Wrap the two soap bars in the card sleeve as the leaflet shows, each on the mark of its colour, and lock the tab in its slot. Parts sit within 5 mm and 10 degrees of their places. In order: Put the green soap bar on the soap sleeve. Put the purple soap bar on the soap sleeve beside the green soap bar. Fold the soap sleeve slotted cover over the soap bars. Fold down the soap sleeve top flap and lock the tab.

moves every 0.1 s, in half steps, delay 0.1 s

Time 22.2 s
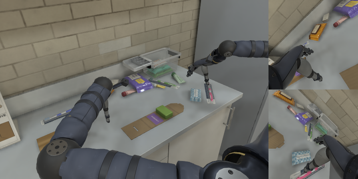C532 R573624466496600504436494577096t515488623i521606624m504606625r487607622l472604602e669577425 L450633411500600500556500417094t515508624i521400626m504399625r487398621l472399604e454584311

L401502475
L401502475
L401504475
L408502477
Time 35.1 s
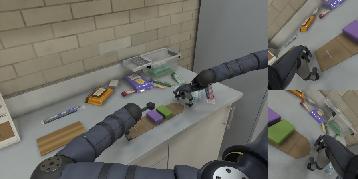C532 R551650448499600503442497581028t516517607i516576607m506543574r490540566l479539560e645583434 L476650395499600502558502418027t516482606i516424607m506457574r490460566l478461560e452589303

hold
R499504498500502500500 L500504500
R499512498 L498512501
R499516498 L498516501
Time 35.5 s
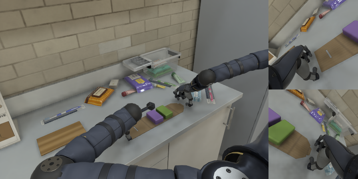C532 R551650448499600503443497582028t516517607i516576607m506543574r490540566l479539560e645583434 L476650395499600502558502418027t516482606i516424607m506457574r490460566l478461560e452589303

R497516500 L498516501
R499512498 L498512501
hold
Rt501500500
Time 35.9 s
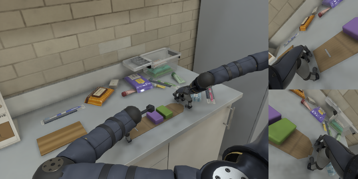C532 R551653448499600503443497582028t515517607i516576607m506543574r490540566l479539560e644585435 L476653395499600502558502418027t516482606i516424607m506457574r490460566l478461560e452591304

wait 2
R496504498 L501502502
R490500495t502499500 L505502506t500501500
R488500492 L507500508
R488500492 L505500503
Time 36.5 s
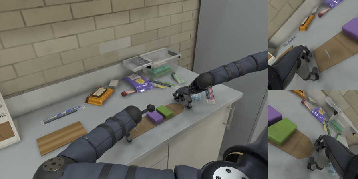C532 R550653447499600502443497582027t516518606i516576607m506543574r490540566l479539560e643585435 L476653396499600502558502418027t515482606i516424607m506457574r490460566l478461560e452591304

R490500495 L504500502t501501500
hold
R497496497 Lt503501500
R497490497
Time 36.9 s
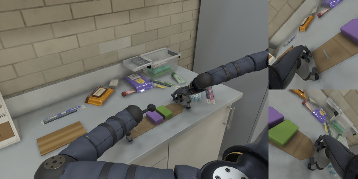C532 R549653447499600503443497582028t515517606i516576607m506543574r490540566l479539560e642585435 L477653396499600502558502418027t514482606i516424607m506457574r490460566l478461560e453591305

R496486498
R495482497e497486500
R496478495t504499500e496480498 Lt504501500
R495476494
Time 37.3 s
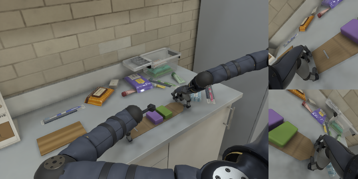C532 R548650447499600503443497582028t514517606i516576607m506543574r490540566l479539560e642583435 L477653396499600502557502418027t514483606i516424607m506457574r490460566l478461560e453590305

R491474492
R486472491 Lt504501500
R482474489t505500500 Lt505501500
R478478484
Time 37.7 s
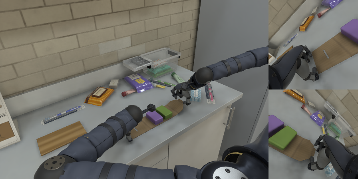C532 R547645446499600503443497582028t514517607i516576607m506543574r490540566l479539560e641580435 L477653396499600502558502418027t515483606i516424607m506457574r490460566l478461560e453591305

R482478489501492502500
R493480498503476503500t505499500
R508484506504466505500
R519490513505464506500t498500500
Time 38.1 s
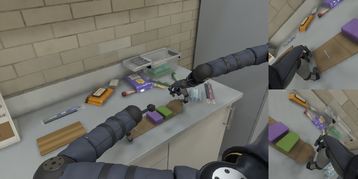C532 R544640444498600503436496577028t519517607i516576607m506543574r490540566l479539560e641579435 L477653396499600502557502418028t518483606i516424607m506457574r490460566l478461560e453591305

R519498513508464509500t496500500
R518508511508464512500e553512488 L499502498
R514516507506464510500 Lt500501500
R511520504506464510500 Lt499501500
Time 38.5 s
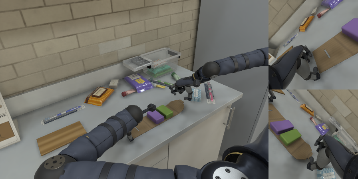C532 R547640446490599507418488556028t517517607i516576607m506543574r490540566l479539560e652581432 L477653396499600502557502418028t519483606i516424607m506457574r490460566l478461560e453591305

R507528502505464512500 Lt498501500
R503532500502464511500 Lt497501500
R499536498502466509500
R496534501502472506500 Lt498500500
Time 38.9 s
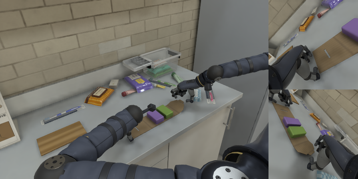C532 R549645447481598507407480531028t516517607i516576607m506543574r490540566l479539560e658584431 L477653396499600502558502418028t518483607i516424607m506457574r490460566l478461560e453591305

R488526508500482503500e484494506 Lt498500500
R476512515500492500500
R473506515499498490500
R482508507496500477500
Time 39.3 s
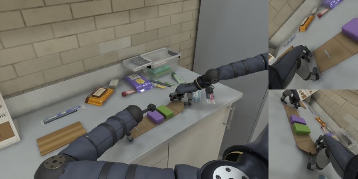C532 R546651448477597504404477518028t516517607i516576607m506543574r490540566l479539560e655584432 L477653396499600502558502418028t516483607i516424607m506457574r490460566l478461560e453590305

R489508502495500470500
R494510500495500470500
R496510498496506477500t500501500
R497508497498516486500i499501502
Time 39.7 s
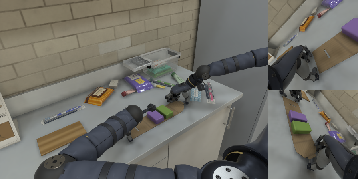C532 R544652449496600501402495518028t516516607i517576606m506543574r490540566l479539560e645580434 L477653396499600502558502418028t516483607i516424607m506457574r490460566l478461560e453590305

R498506494497520487500i499501503e476476500
R498504494495520486500t501501499
R497502497497518484500i499503503 Lt501500500
R497502497497520487500t501501498i499503503
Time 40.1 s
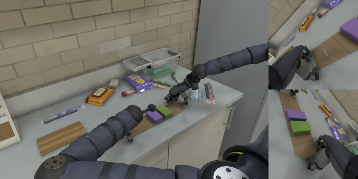C532 R544652448505600498405505530027t515517607i516575606m506543574r490540566l479539560e639576434 L477653396499600502558502418027t515483606i516424607m506457574r490460566l478461560e453591305

R497504497496522493500i499504503
R496506495497522497500t502501499
R498506494501520502500t502500499
R499508496504518507500i499505503
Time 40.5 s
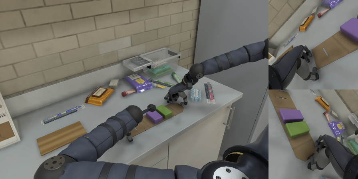C532 R543652448510599495411511543025t515518606i516574607m506543574r490540566l479539560e636574434 L477653396499600502558502418027t516482606i516424607m506457574r490460566l478461560e453591305

R502510496508512512500i499506502
R503510497510504518500
R503508497510500518500t501498500e526512499
R502506499508500512500e518510500 Lt501501500
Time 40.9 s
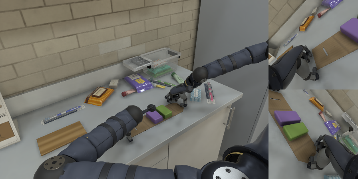C532 R543652447500600500414500551026t517519606i516577608m506543574r490540566l479539560e639575434 L477653396499600502558502418027t516482606i516424607m506457574r490460566l478461560e453591305

R503502500500500500500t500501500i500499500m500500499r500500499
R506498500491502487500t500504500i501494498m500500497r500500497l500500498
R514496498491502484500t499507499i501491497l501500497
R521498497495502491500t500506499i501493498m500500497r500500497
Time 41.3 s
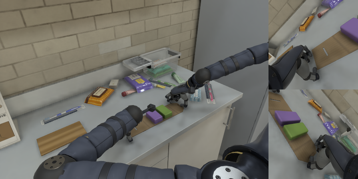C532 R544652447500600500414500552025t517520606i516577608m506543573r490540565l479539559e640574434 L477653396499600502558502418028t516483606i516424607m506457574r490460566l478461560e453590305

R521502497501502504500t499494501i499502500m500500502r500500502l500500502
R516506500509502513500t499491502i499505501r500500502l500500502
R507506499509502513500t499490502r500500502
Rt500497500r500500501l500500501
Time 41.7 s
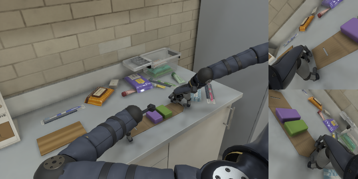C532 R548652446499600501415498553025t516519606i516575607m506543573r490540565l479539559e644575433 L477653396499600502558502418028t516483606i516424607m506457574r490460566l478461560e453590305

Rt501501499i500501500
hold
hold
hold
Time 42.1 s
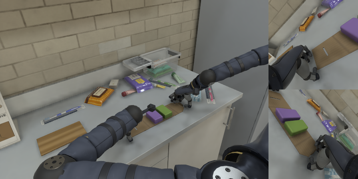C532 R548653446496600503416495553028t516517606i516576607m506543574r490540566l478539560e646576433 L477653396499600502558502418028t516483606i516424607m506457574r490460566l478461560e453590305

hold
R497500500500506500500i500501501 L494500511501504502500
R493500498500510500500e489498502 L489500518501506502500
R492500497501508502500e489500502 L492500515500504500500
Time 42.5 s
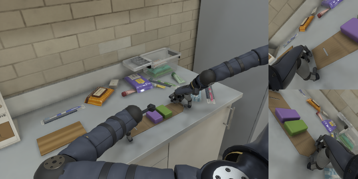C532 R548652446496600503416495555027t517518606i516577607m506543574r490540566l478539560e645576433 L476653397498600502557503418028t516483607i516424607m506457574r490460566l478461560e453590305

R492500497501504502500e493500501 L498502507t500499500
R493500495500502503500e496502501
R496498495t501500500 Lt501500500
R497494497500506500500t502500500i500499499 L501500502
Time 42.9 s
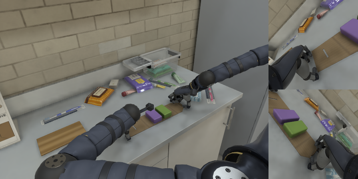C532 R546652446495600504419494558028t515517606i516577608m506543574r490540566l478539560e644576434 L475653399499600502555502416027t514482606i516424607m506457574r490460566l478461560e453591306

R499488498500510500500 Lt503501500
R499482498499514498500t503500500
R499476498499516498500 Lt504501500
R495474497499518498500t504500500
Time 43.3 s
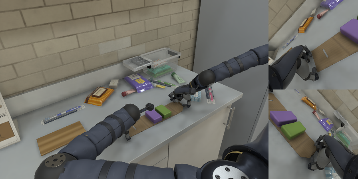C532 R547650446496600504423494563027t514517606i516576607m506543574r490540566l478539560e644575434 L475653399499600502555502416027t514482606i516424607m506457574r490460566l478461560e453590306

R492472494499518498500 Lt504501500
R486470491499518498500 Lt504501500
R484472488499520498500t504499500 Lt505501500
R478476484499520498500e460476497
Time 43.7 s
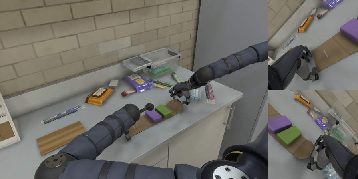C532 R545644445497600503432496573027t515518606i516576607m506543574r490540566l478539560e641572434 L475653399499600502555503416027t515482606i516424607m506457574r490460566l478461560e453590306

R474480483499518498500
R472486480496516501500 L501500502t505501500
R470494478491514505500 L501500502
R469502479488510511500
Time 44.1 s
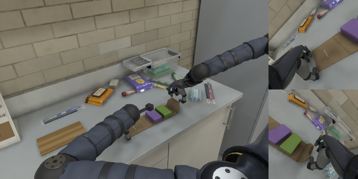C532 R540639442497600502442497582027t517518606i516576607m506543574r490540566l478539560e633569433 L475653398499600502555503416027t516482606i516424607m506457574r490460566l478461560e453591306

R470510481486504515500
R476522484486500515500t500499500
R485530489489500515500
R493532495t498499500 Lt501501500
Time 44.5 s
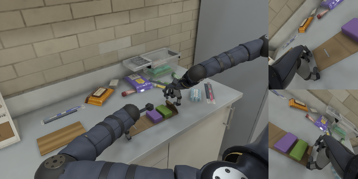C532 R534641437489599493446500584028t519517606i516576607m506543574r490540566l478539560e630572434 L475653399499600502555503416028t518483606i516424607m506457574r490460566l478461560e453591306

R500528500498500501500 Lt500501500
R512524508t498499500e507506502
R524520516500500503500e524506500 Lt499501500
R527518516500500506500
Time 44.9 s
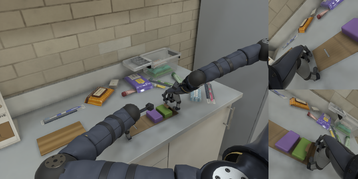C532 R534647437485598490446501584028t517517607i516576607m506543574r490540566l478539560e631576435 L475653399499600502555503416028t518483607i516424607m506457574r490460566l478461560e453590306

R523522514500500506500
R511522506 Lt499500500
R500518500501500502500 Lt499500500
R495508497t500501500 L500502500
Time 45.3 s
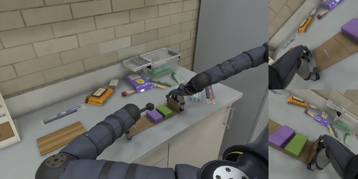C532 R538651440482598490446499584028t516517607i516576607m506543574r490540566l478539560e637579435 L476653399499600502555503417028t517483607i516424607m506457574r490460566l478461560e453591306

R495502497 L504502502t499500500
Ri500500501 L504498502
Rt501500500 L501494502
L501488502
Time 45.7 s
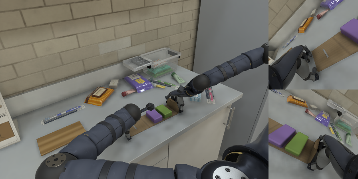C532 R538652440482598490446498584028t515517607i516576607m506543574r490540566l478539560e636580435 L476653399499600502555502417028t515483607i516424607m506457574r490460566l478461560e453591306

L501484502
Rt502500500 L503478503t502500500
L505472503
L508466503t503499500e501478504
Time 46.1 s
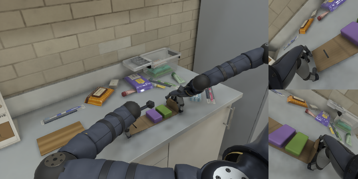C532 R537652440482598490446498584028t515517607i516576608m506543574r490540566l478539560e636580435 L476649399498600502555503417028t514483607i516424607m506457574r490460566l478461560e453589306

L511460506
L516458510
L522458513t504500500
Rt502499500 L526460517
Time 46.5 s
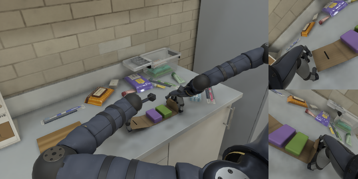C532 R537652440482598490446498584027t515518607i516576608m506543574r490540566l478539560e636580435 L478641400498600502555503417027t514482606i516424607m506457574r490460566l478461560e453585307

L528460520
R500500500i500500499 L534464524t504501500
R501500502t503500499 L538466525500500500500t504501500
L542472527502500496500e513478536
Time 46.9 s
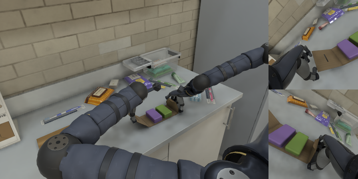C532 R538652440482598490446498584028t516517607i516576608m506543574r490540566l478539560e636580435 L483632404499600502555503416027t516482606i516424607m506457574r490460566l478461560e455581313

L545478530503500492500
L550484533507500486500
Rt501499500 L554492538510500484500
Ri500500501 L554502538510500481500
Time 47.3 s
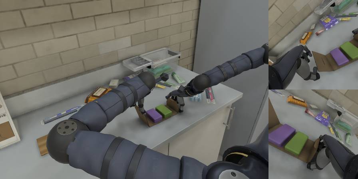C532 R538652440482598490446498584027t517518606i516576607m506543574r490540566l478539560e636580435 L493626410505600505555502416027t518482606i516424607m506457574r490460566l478461560e457578320

Rt500498500 L553514536508500479500t500501500
L543538528504500489500t499501500
L528558520498500501500t498501500e513516534
L514560509t498501500
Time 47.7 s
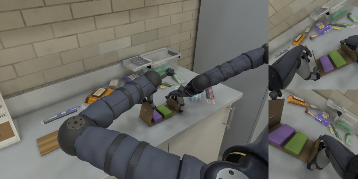C532 R538652440482598490446498584028t517517607i516576608m506543574r490540566l478539560e636580435 L505629418516598510555500416028t519483606i516424607m506457574r490460566l478461560e460582328

L501550502t498500500
L495544494
Rt499500500 L486538491t499500500
L474536485502500499500
